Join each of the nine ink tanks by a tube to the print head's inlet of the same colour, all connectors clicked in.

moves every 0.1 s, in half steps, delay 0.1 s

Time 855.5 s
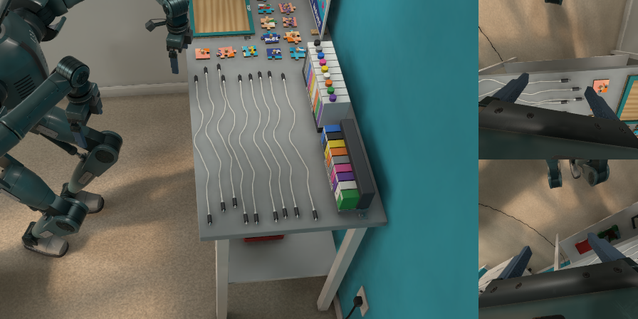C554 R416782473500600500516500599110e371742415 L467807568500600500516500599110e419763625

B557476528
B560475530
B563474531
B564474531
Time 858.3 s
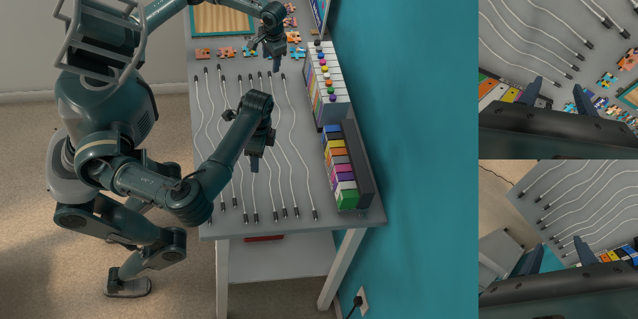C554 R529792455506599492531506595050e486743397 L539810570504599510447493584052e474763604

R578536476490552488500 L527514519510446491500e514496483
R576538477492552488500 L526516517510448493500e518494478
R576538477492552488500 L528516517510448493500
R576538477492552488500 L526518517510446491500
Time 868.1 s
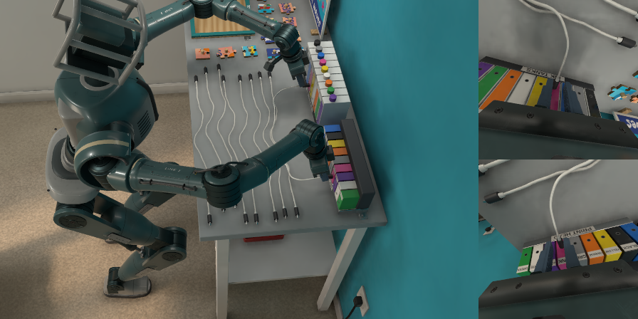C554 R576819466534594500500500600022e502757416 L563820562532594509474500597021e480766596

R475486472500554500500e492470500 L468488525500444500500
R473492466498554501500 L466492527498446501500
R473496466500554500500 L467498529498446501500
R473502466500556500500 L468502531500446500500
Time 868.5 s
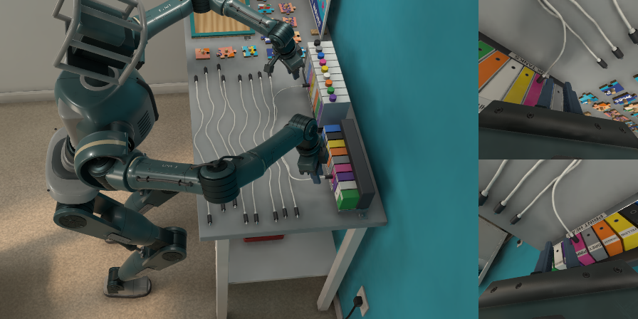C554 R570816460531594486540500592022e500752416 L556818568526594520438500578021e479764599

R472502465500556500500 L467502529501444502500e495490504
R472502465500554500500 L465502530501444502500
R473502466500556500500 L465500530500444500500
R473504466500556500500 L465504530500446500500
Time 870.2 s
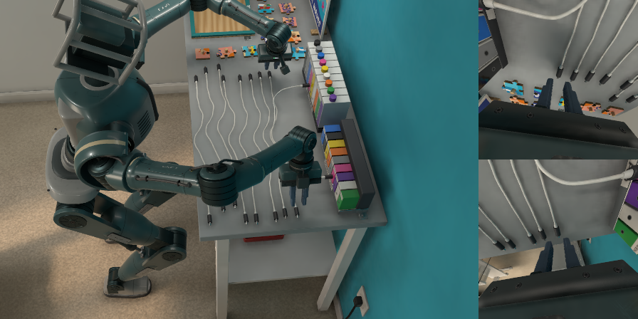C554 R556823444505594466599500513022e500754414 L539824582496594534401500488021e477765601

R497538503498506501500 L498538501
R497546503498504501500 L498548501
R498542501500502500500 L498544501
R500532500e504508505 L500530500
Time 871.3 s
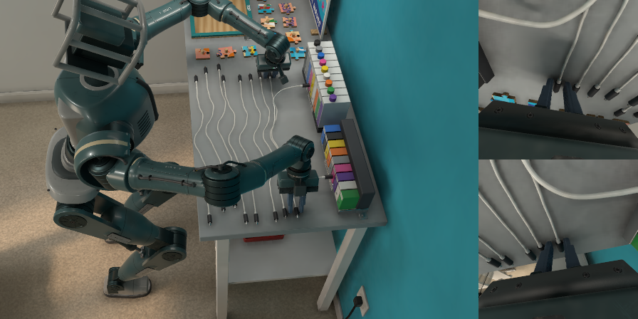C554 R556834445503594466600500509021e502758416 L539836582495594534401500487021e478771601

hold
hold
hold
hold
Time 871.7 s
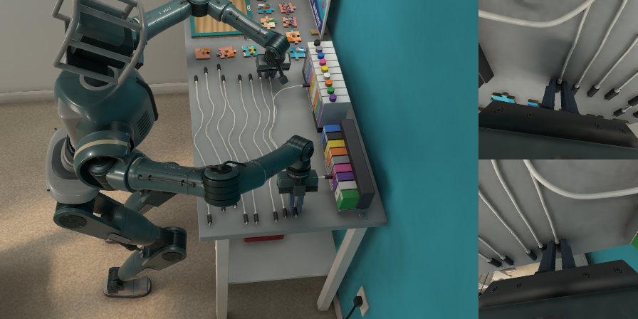C554 R556834445503594465600500509012e502758416 L539836582495594534401500487011e478771601

hold
R502496501500496500500 L502498499
R504482505500490500500 L506488498
R504468511500480500500 L509478495500510500500
R505462515500468500500 L511472495500530500500
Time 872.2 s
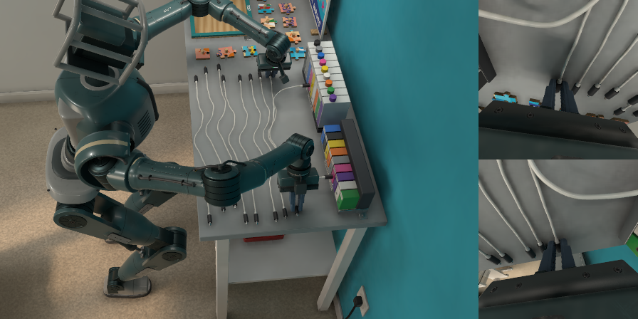C554 R556831446506594466599500517012e502756416 L540833581496594534401500489011e478770601

R506462521500456500500 L513472494500544500500
R508464525500452500500 L513472494500550500500e488478510
R509468531500452500500 L513472494502552499500
R509472535501452502500 L514470491500552500500
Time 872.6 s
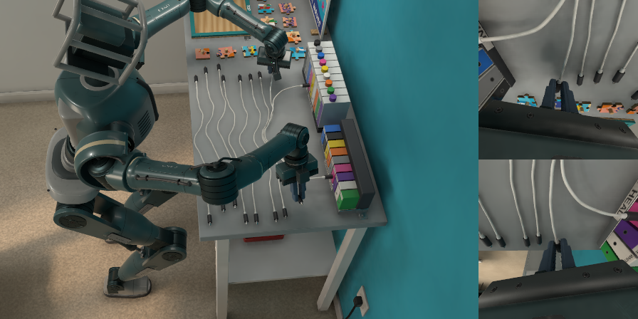C554 R558823451517594470587500549012e500752415 L543827580508594534403500525011e475766603

R510478539500450500500 L516472491500552500500
R509486543500450500500 L516474491500552500500
R510494545500450500500 L520480490500552500500
R510498547500450500500 L526490488500552500500
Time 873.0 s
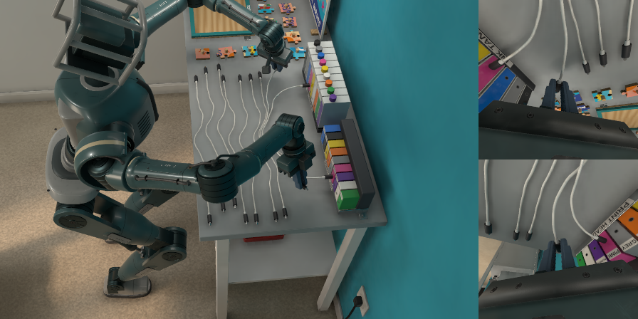C554 R560820460527594478563500578012e500751415 L546822578520594527420500560011e473765605

R512502546502452499500e504500511 L528502489500552500500e499500504
R514504546502452499500 L529510493500552500500e499502502
R519506542500450500500 L530512497499552498500
R524512537500450500500 L529514499499552498500
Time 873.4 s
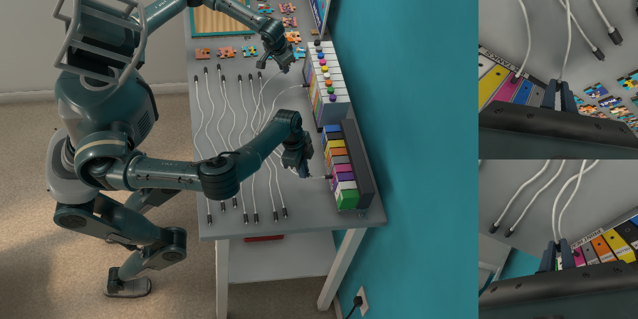C554 R563820470533594489530500595012e501753418 L553823576529594517450500586011e472766606

R532514528500452500500 L529514499502552499500
R534516517500454500500 L527512500502550499500
R532516509500460500500 L525508499500540500500
R527512506500470500500 L519506500500524500500
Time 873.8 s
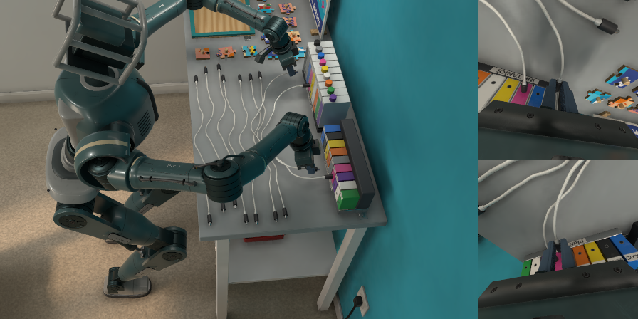C554 R570824474534594501496500600012e503758419 L559826576534594506483500599011e473769607

R523506506500480500500 L515504500
R520502504 L515502502
R515500502 L511500501
hold
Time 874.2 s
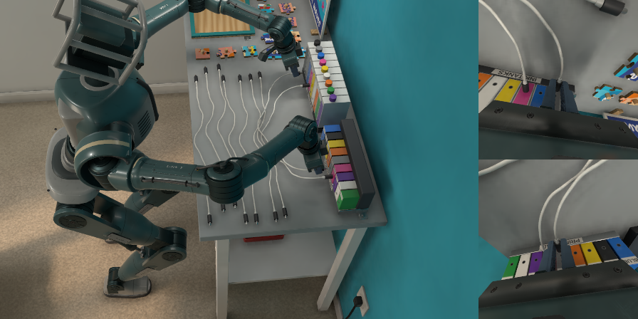C554 R575824475534594504488500599012e504760421 L562826576534594505487500599011e474770605

hold
hold
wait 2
R504500501 L507498502
R511500501 L516498504
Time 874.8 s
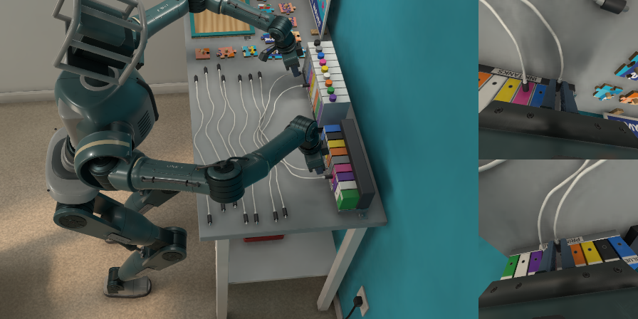C554 R575824475534594504488500599012e504760421 L562826576534594505487500599011e475770605

R511502503 L515500502
R511502503 L513502500
R515498502501500498500 L515500502499502498500
R519498500501500496500 L522500504501502496500
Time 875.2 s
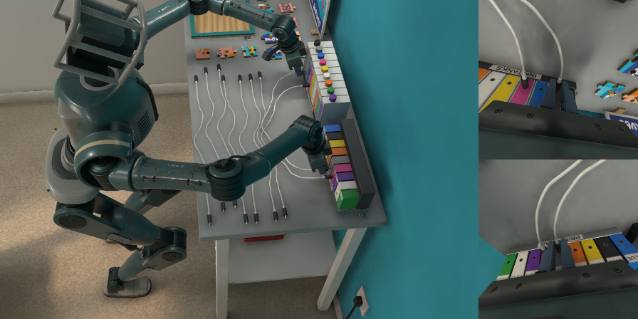C554 R577825476534594504488500599012e505762423 L564826577533594504487500599011e476770603

R525498501500500494500 L529500506502500493500e507496489
R530498501501500491500 L535500506501498489500
R534498500501500489500 L538500507502498487500
R540498500503500489500 L542500508502500485500
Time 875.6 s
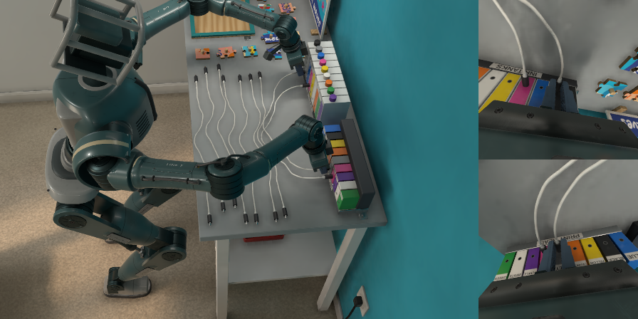C554 R578825476535594504487500599012e505762424 L566826577534594505487499599011e478770601

R542498502502502487500 L543500510
R538496501 L540500509
hold
R535496500503500489500 L531502507
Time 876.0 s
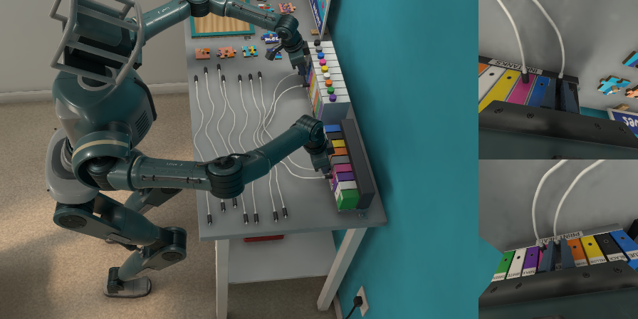C554 R579825476535594504488501599012e506763425 L568825577535594505488500599011e479770600

R525498499502500493500 L520504504500500492500
R514498498501500498500 L509506503499500498500
R504500499500500500500 L498506501501500502500
R498500499501500502500 L492506500501498502500
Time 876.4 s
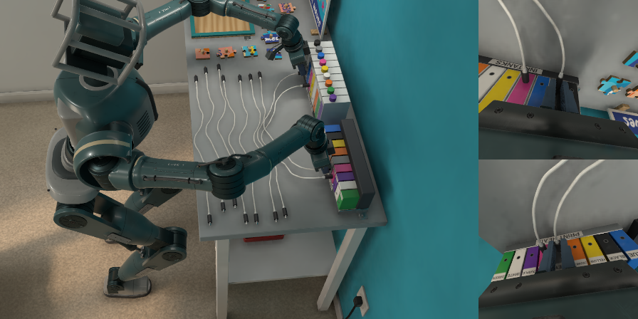C554 R579825476534594504488500599012e506762424 L568825577535594504488500599011e478770601

R495500497 L491506499
L491506499499500504500
L492506500499500504500
hold
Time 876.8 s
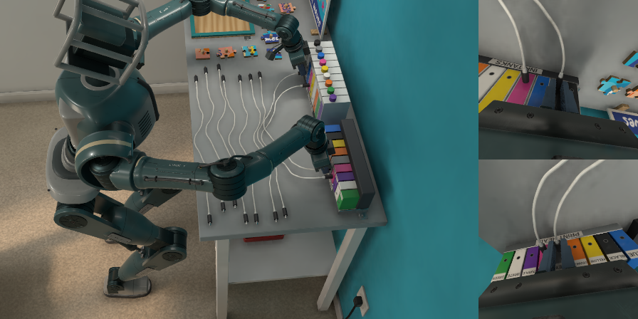C554 R579825476534594505488499599012e506762424 L568825577535594504487500599011e478770601

L492506500501500504510
R496500499 L492508500501500504508
R498500499 L498502501
hold
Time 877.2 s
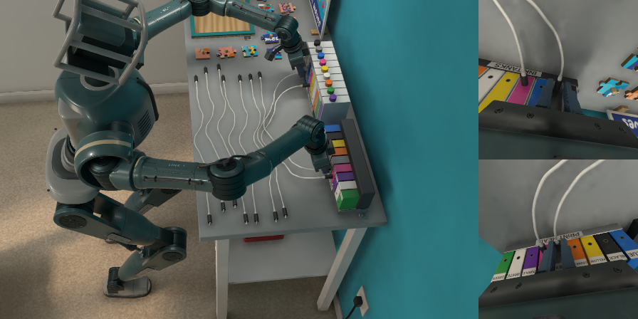C554 R579825476534594505488499599012e505762424 L566826577534594505487499599019e478770601

R499502498
L489502497499500496500
L476504497500500492500
L470506497501500489500
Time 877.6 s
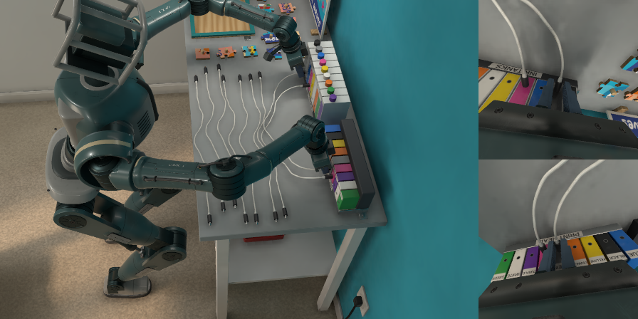C554 R579825476534594505488499599012e505762424 L564827577536593505487500599019e475770604

L474504496501502489500e471496530
L484502496e484494515
hold
L500502500500500500500
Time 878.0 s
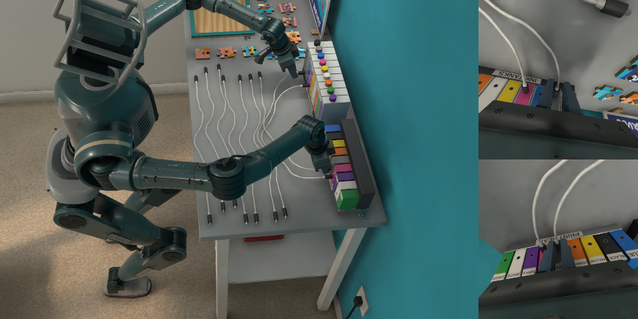C554 R579825476534594505488499599012e505762424 L560827576541591505488500599019e471770608

hold
hold
hold
L500500500500500500481
hold
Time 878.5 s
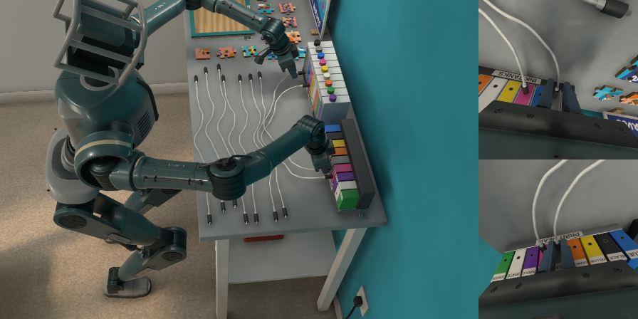C554 R579825476534594505488499599012e505762424 L560827576541591505488500599017e471770608

hold
hold
hold
hold
L500498500499500504500
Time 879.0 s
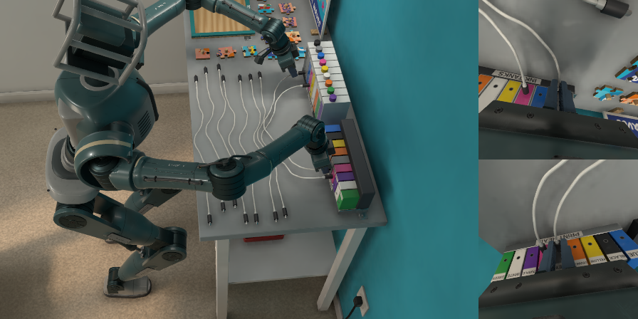C554 R579825476534594505488499599012e505762424 L560827576541591505488500599006e471770608

L500494500498500513500
L502494499498500513500
L508496500501500504500
L515496502503500495500
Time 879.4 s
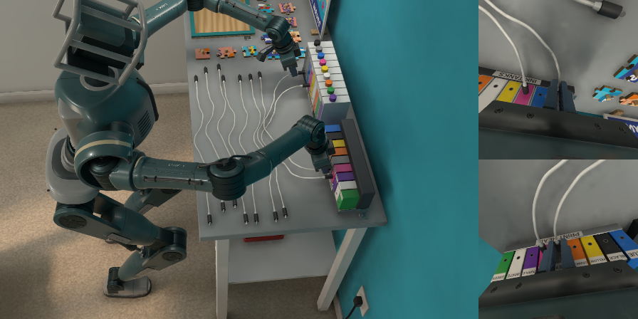C554 R579825476534594505487499599012e505763424 L560827576534594504488500599006e473770606

L522494504501500491500
L529492506501500489500
L536490508502498487500
L540490509502498485500
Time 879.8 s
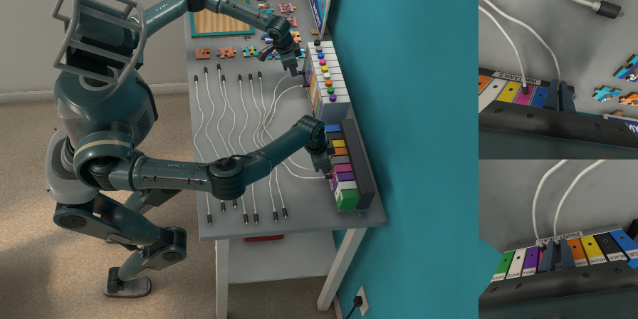C554 R579825476534594505487499599012e505763424 L560827576533594504489500599006e474770605

L540490507501500483500
hold
L538492507
L531494507500498487500
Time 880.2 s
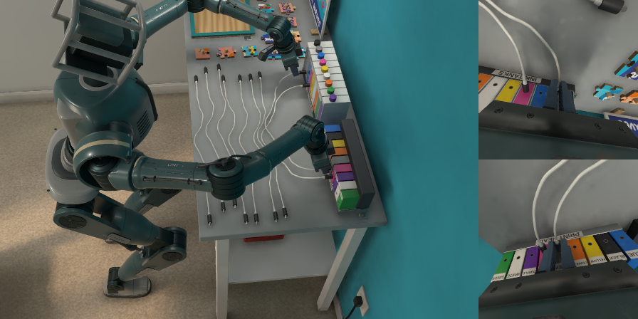C554 R579825476534594505487499599012e506763424 L561826576535594504489500599006e474770605

L518498505500498494500
L509500501499500498500
L500502500500500500500
L495504497500500500500
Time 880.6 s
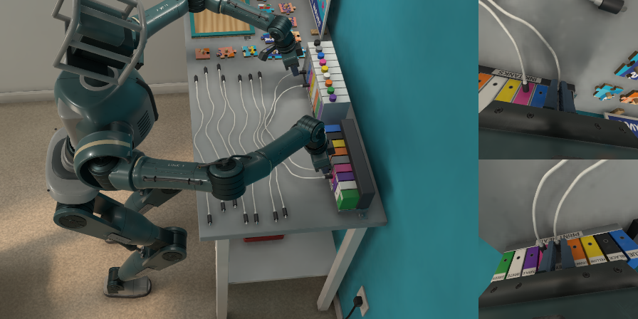C554 R579825476534594505487499599012e506762424 L561826576534594504488500599006e474770605

hold
L495504497499500502500
hold
hold
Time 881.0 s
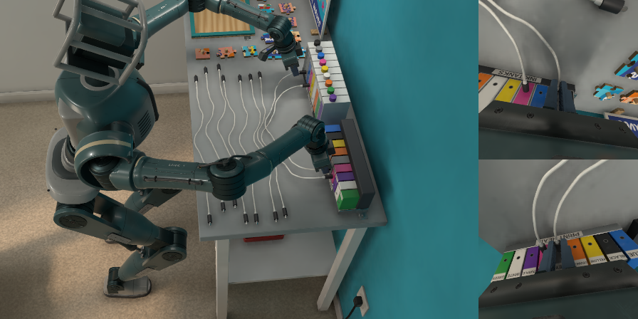C554 R579825476534594505487499599012e505762424 L561826576534594504488500599006e474770606

R502502499498500501510 L496504499501500502515
R504502499 L498504499
L502500499
R501496502 L502498499
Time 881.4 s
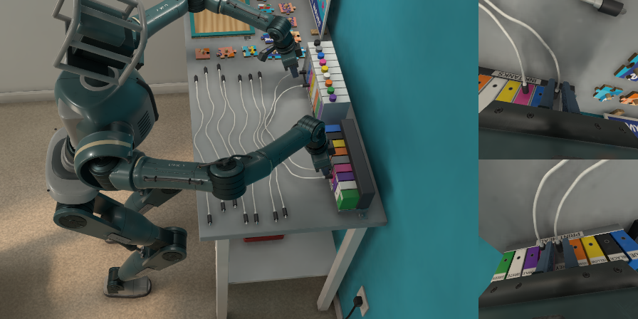C554 R580825476534594504487500599022e506763424 L561827576534594504488500599021e474770605

R489480499500502500500 L493488498
R477466494500508500500 L482476497498498501500e488482510
R473464485500524500500 L479472500500484500500
R472470477500538500500 L478474503500470500500
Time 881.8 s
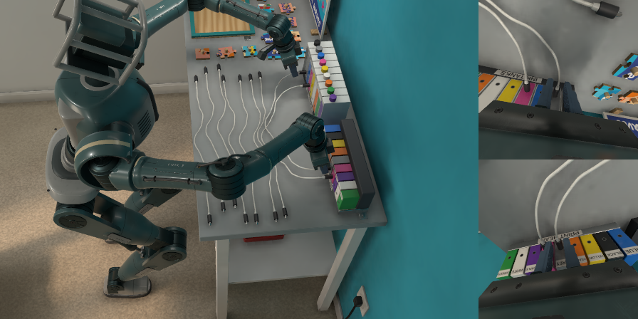C554 R576820475534594503492500600022e504758422 L559823576533594504486500599021e472767607

R470480471500546500500e488468489 L476480503500458500500
R469486468500548500500e488470489 L473482506500452500500
R467494462500550500500 L468488506501448502500
R469500459500550500500 L468490506500448500500
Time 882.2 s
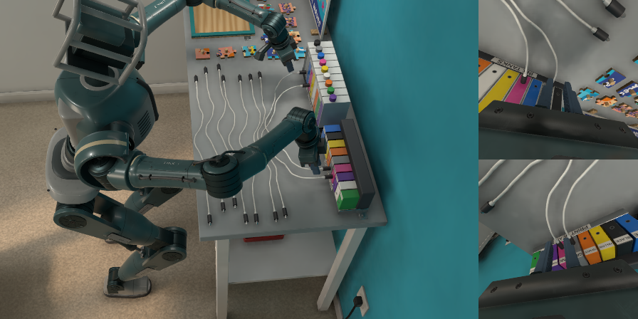C554 R570816468533594491526500596022e502752419 L553819577530594515455500590021e472764607

R467502460500550500500 L466496506500448500500
R467502460500550500500 L465498509498448501500e499488498
R467500460500550500500 L464500507500446500500
R467502460500550500500 L464500507500446500500
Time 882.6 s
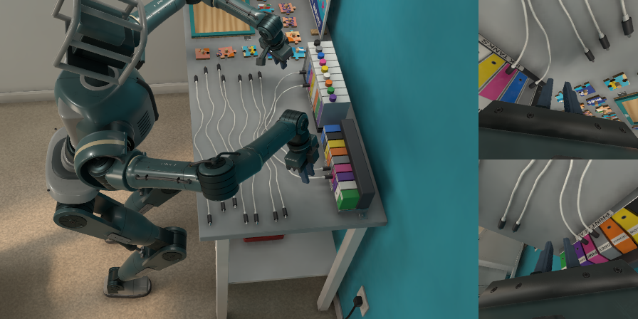C554 R563816460528594479560500580022e499750415 L546818579522594526424500565021e471762607

R467502462500550500500 L464504507500448500500
R467502462500550500500 L464504507500448500500
R467502462500550500500e490490488 L464506505500448500500
R467506462500548500500 L466508504498448501500e501498498
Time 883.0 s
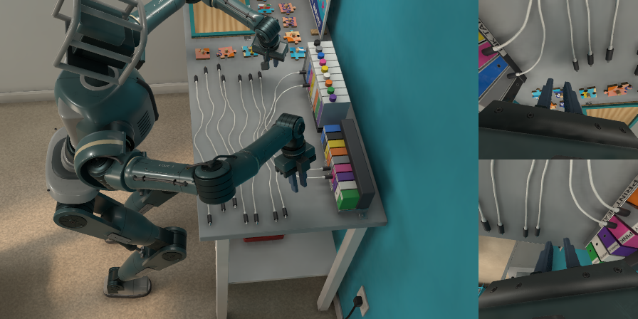C554 R555817451518594471585499552022e498748412 L538818580511594533405500531021e471762607

R469510466500548500500 L468514504498448501500e503500497
R472516469501546502500 L474518504500452500500e505504496
R481520479501536502500 L484520501501464502500
R488520489500526500500 L492516500501476502500
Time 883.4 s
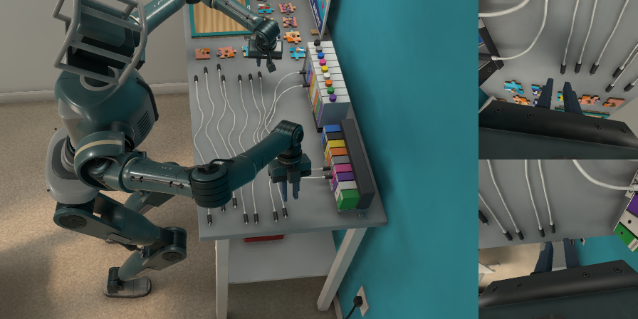C554 R549819444507594467598500519022e497749409 L531822581498594534400500494021e472763606

R494518495500514500500 L498514499500488500500
R499514498500506500500 L500510500
R500508500 L500506500
R501504502 L500502500500500500500
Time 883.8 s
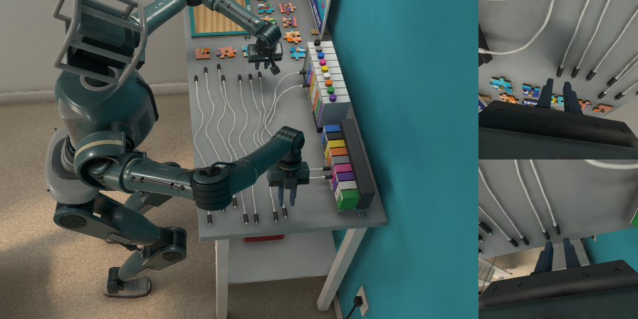C554 R548823443503594466600500510022e497750409 L531824581495594534401500486021e473764606

hold
hold
hold
R501518504500498500500 L498520501
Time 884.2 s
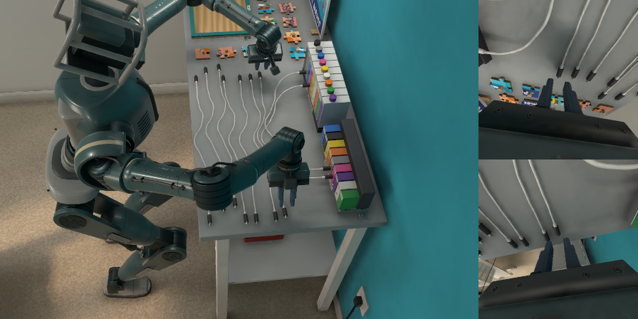C554 R548823443504594466600500510022e497750409 L531824581495594534401500486021e473764606

R502538508500496500500 L494540502500502500500
R502546506 L497548503
R501542502500498500500 L499544502
R500532500 L498532501
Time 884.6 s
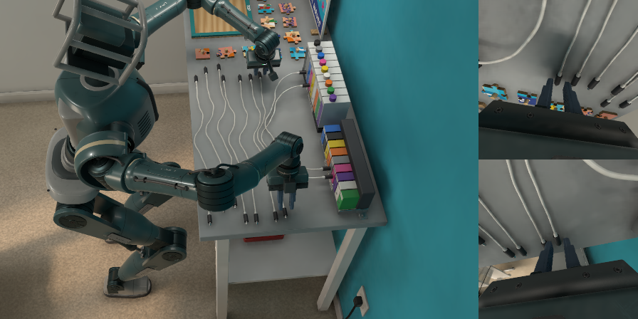C554 R548832444504594466599500512022e499755411 L530833581495594534401500487021e473768606

R500522500 L499520498
L500510500
hold
hold
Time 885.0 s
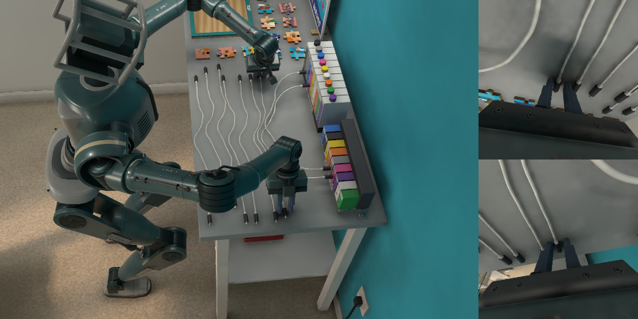C554 R548834444504594466599500512022e500756411 L530836581495594534401500487021e473769606

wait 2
R500502500500500500479 L500504500500502500479
hold
L502504499499500498500
hold
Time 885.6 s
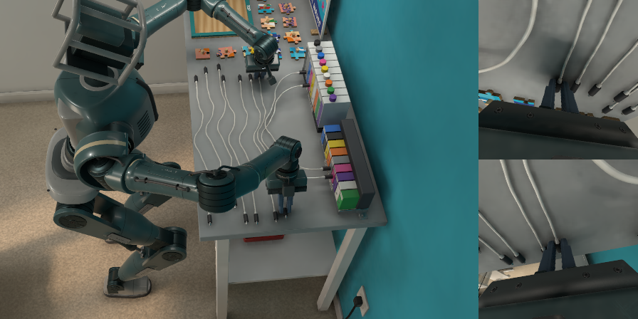C554 R548834444504594466599500512011e500756411 L530836581496594534401500488012e473769607

R504498501 L506496498500502500500
R507488502 L508480493500508500500
R509476503500488500500 L510462486499518498500
R511468503500470500500 L513454481499532498500e499472496
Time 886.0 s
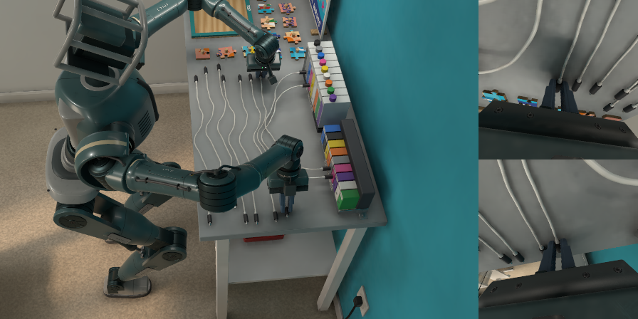C554 R549832445505594466599500515011e500755411 L531832579498594534400500494011e473768606

R516468504500456500500 L518456476500544500500
R518468505500450500500 L523460466501548502500
R519466507500448500500 L529468458500548500500
R521470508500450500500 L532478455500548500500
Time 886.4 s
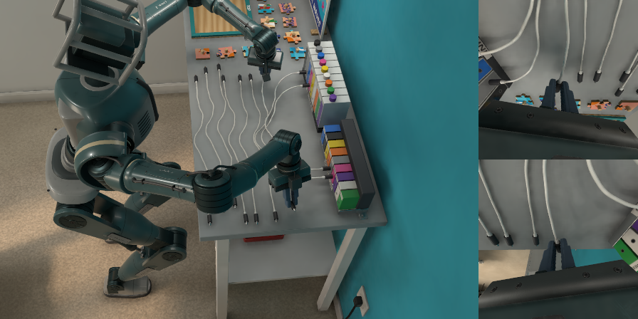C554 R553825446517594470587500549011e497752408 L536823572510594533404500529011e474763604

R526472509500450500500 L533486450500548500500
R529476512500448500500 L532494448500548500500
R533486511500448500500 L532498448500548500500e516496478
R535496512500448500500 L534500448499548498500e516498478
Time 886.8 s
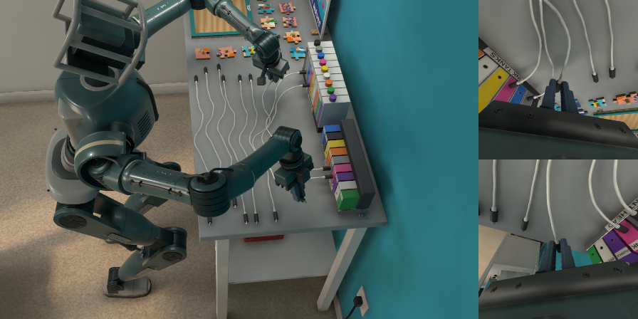C554 R559820448527594479562500578011e496752405 L543821561520594527421500561011e478762599

R538504514500448500500 L534500448499548498500e516500478
R535508512500448500500 L534502448500548500500e516500476
R535510510500448500500 L537504451500548500500
R535514510500448500500 L540508454500548500500
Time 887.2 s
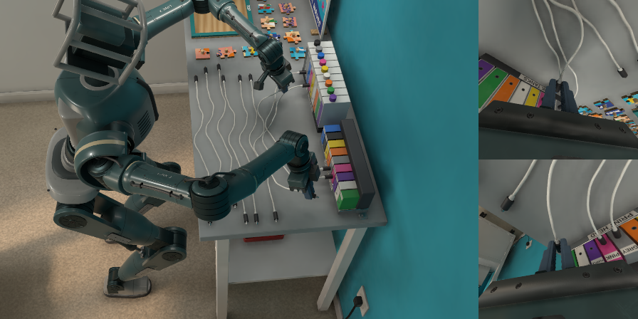C554 R567821450533594491527500596011e497755405 L551822550529594518448500585011e482763594

R533516511499448498500 L544512466500548500500
R532514509499450498500 L547518483500546500500
R527510506500460500500 L544518495499540498500
R523508506500478500500 L535514500499530498500
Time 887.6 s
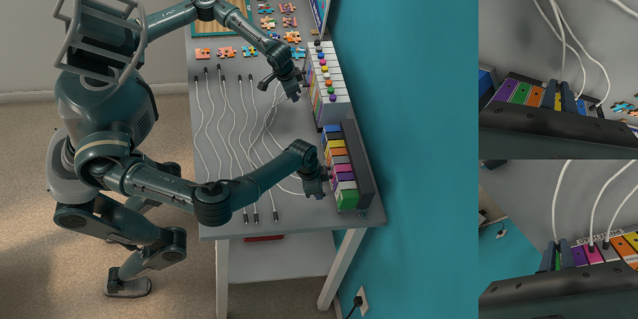C554 R574824452534594503492500600011e498760404 L561825545533594507479500598011e485767590

R518504503500490500500 L528508502500518500500
R513502502 L522504504500508500500
R509500501 L515502502
hold
